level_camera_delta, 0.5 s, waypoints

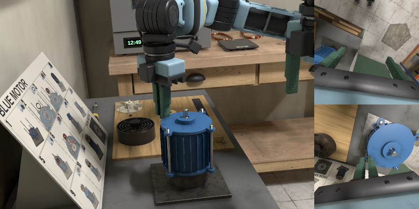R -6 315 769, 0 100 0, 60 1 -80, 9. L 248 228 579, 0 100 0, 29 0 -96, 110. Base. Camera 479, -2 36 93, 100 6 0

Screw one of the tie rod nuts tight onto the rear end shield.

R500499500499627500491 L500500500 B500500500
